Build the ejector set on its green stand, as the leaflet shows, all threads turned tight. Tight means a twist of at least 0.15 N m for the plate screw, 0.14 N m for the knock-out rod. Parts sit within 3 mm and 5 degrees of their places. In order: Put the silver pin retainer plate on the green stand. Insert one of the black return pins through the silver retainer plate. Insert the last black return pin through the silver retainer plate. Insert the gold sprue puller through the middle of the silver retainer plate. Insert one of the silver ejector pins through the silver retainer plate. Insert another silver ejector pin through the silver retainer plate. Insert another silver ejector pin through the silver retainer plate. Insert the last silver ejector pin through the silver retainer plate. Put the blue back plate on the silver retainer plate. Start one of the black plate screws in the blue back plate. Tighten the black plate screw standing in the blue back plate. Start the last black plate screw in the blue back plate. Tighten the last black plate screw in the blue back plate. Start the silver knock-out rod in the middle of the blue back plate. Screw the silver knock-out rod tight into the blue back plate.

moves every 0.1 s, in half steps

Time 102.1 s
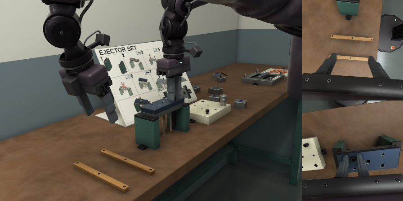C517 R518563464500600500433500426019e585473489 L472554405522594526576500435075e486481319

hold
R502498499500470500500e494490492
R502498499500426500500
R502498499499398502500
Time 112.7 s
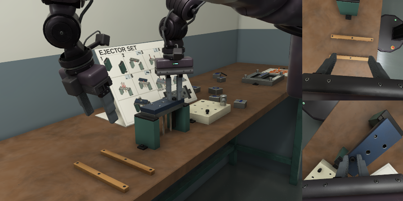C517 R518563464499600499403499475019e584455478 L472554405522594526576500435075e486481319

R504498499502464501500
R502498501500492500500
hold
R504500501500500500481
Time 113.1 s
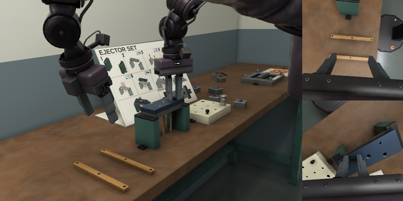C517 R518563464499600500408499460019e583453477 L472554405522594526576500435075e486481319

hold
hold
hold
hold
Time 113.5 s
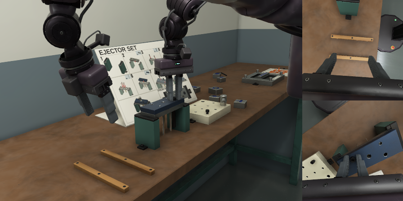C517 R518563464499600500408499460013e583453477 L472554405522594526576500435075e486481319

hold
hold
R504498499500530500500
R504498499500574500500
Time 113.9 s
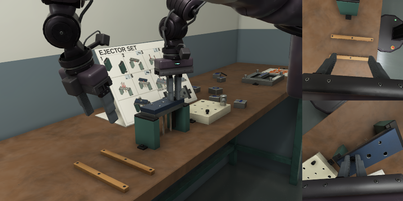C517 R518563464500600500407500462012e584454477 L472554405522594526576500435075e486481319

R504498499498602499500
R504498499498610499500
R504498499500610500500
R504498499500610500500
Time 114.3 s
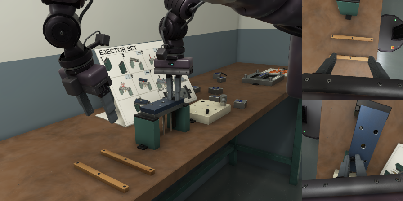C517 R518563464500600500411500546012e584460482 L471554405522594526576500435075e486481319

R504498499500610500500
R504500499500610500500
R504500499498610499500
R504500499498610501500
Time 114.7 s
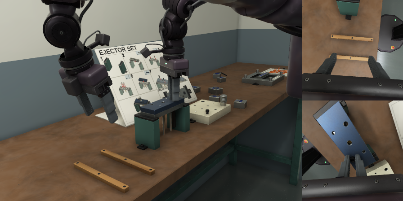C517 R518563464500600500474500597012e585467487 L472554405522594526576500435075e486481319

R504500499500610500500e498522508
R504500499500610500500e494506498
R504500499500610500500
R504500499498610499500e495502497
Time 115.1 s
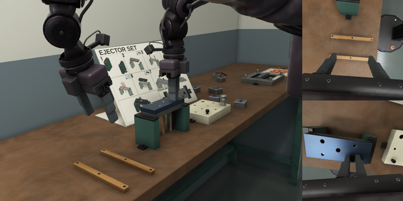C517 R518563464499600500546500589012e585470488 L472554405522594526576500435075e486481319

R504500499498610499500
R504500499500610500500e493500494
R504500499500610500500
R504500499498610499500e495500497
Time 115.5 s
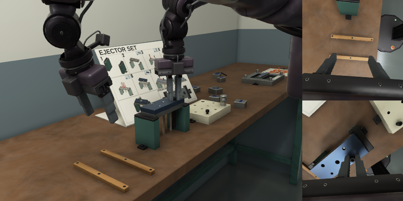C517 R518563464499600500599501516012e585471488 L472554405522594526576500435075e486481319

R504500499498612499500
R504500499500610500500e495500497
R504500499498610499500e493498494
R504500499498610499500e495496495
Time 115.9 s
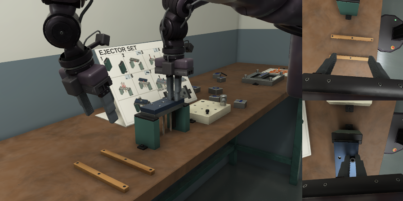C517 R518563464499600500578501437012e585470488 L472554405522594526576500435075e486481319

R504500499498610499500e493504496
R504500499501612498500e493504496
R504500499498612499500e494508498
R504500499498610499500e498502499
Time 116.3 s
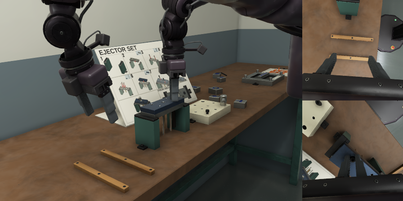C517 R518563464499600500505500400012e585470488 L472554405522594526576500435075e486481319

R504500499500610500500
R504500499500610500500e497522505
R504500499498582499500
R502500499498536499500
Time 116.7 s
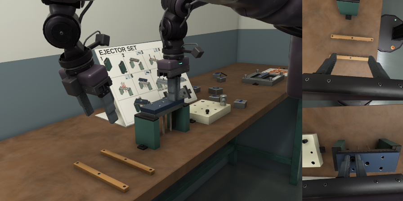C517 R518563464500600500435500424012e585473489 L471554405522594526576500435075e486481319

R502500499500508500500
hold
R504500499500500500510
R504500499500500500507
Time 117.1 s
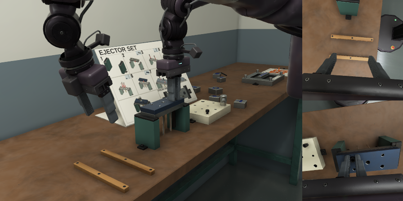C517 R518563464500600500433500426012e585473489 L472554405522594526576500435075e486481319

hold
hold
hold
R502500501500472500500
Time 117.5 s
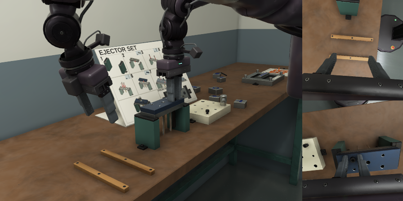C517 R518563464500600500435500424022e585473489 L472554405522594526576500435075e486481319

R502500501499432502500
R504500499499406502500e495478488
R502500501500398500500
R501500502500398500500
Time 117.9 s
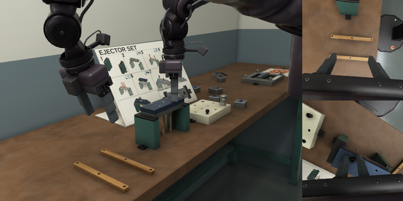C517 R518563464500600500489500401019e585469487 L472554405521594526576500435075e486481319

R499498502500398500500e495476486
R502500501500398500500
R502500501500400500500
R504498499499400502500e496474482
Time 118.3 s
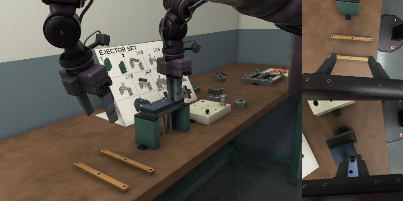C517 R518563464500600500568500427019e584464485 L472554405522594526576500435075e486481319

R502498499499398502500
R502498501502398501500
R504498501502398501500e492476477
R504498501500398500500e495488486
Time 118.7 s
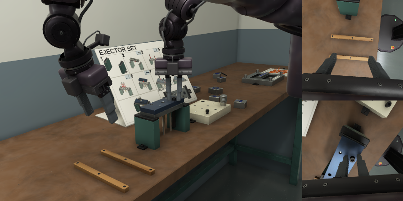C517 R518563464500600500600500496019e584458480 L471554405522594526576500435075e486481319

R504498501500400500500
R504500501499426502500e496502499
R502498501499466502500
hold
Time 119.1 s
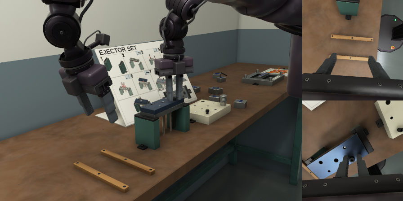C517 R518563464499600500592501538019e584457480 L472554405522594526576500435075e486481319

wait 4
R502498499
hold
R502500499
hold
hold
R504498499500500500481
hold
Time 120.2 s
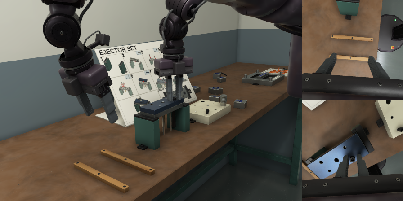C517 R518563464500600500593501538019e584457480 L472554405522594526576500435075e486481319

hold
hold
hold
hold
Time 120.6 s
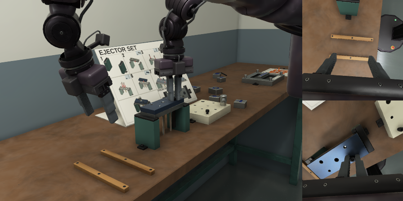C517 R518563464500600500593500538012e584457480 L472554405522594526576500435075e486481319

R502498501500510500500
R502500501500548500500
R502500501500584500500
R502500501500598500500
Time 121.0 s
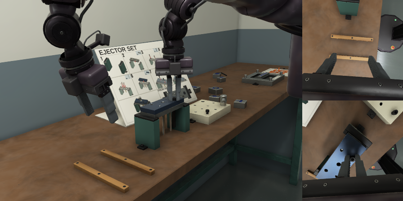C517 R518563464500600500600500505012e584460482 L472554405522594526576500435075e486481319

R504500501500600500500e500526515
R504500501500602500500
R504500501500602500500
R504500501500602500500e499526512
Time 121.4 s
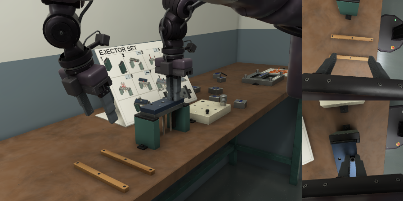C517 R517563464500600500569500427012e584466486 L471554405522594526576500435075e486481319

R504500499498602499500
R504500499498600499500
R506500500500600500500e497518505
R506500500500602500500e498502499
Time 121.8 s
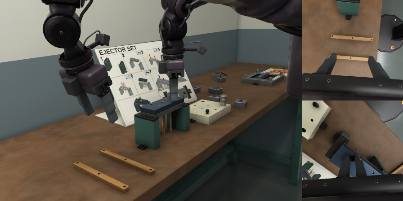C517 R517563464499600500509500400012e585470488 L471554405522594526576500435075e486481319

R507500498498602499500
R505500497498602499500e497522505
R502500499498592499500
R502500499500554500500
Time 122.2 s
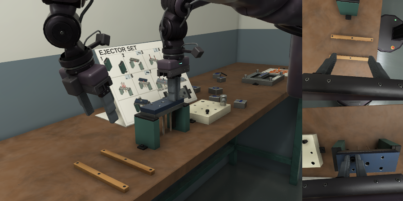C517 R518563464500600500435500424012e585473489 L472554405522594526576500435075e486481319

R502500499500518500500
hold
hold
R502500499500500500512
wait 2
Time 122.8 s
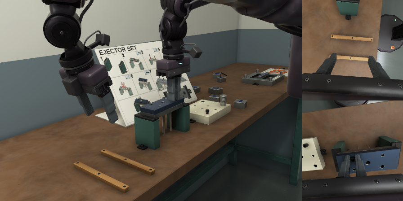C517 R518563464500600500433500426012e585474489 L472554405522594526576500435075e486481319

hold
hold
hold
R502500501499490502500
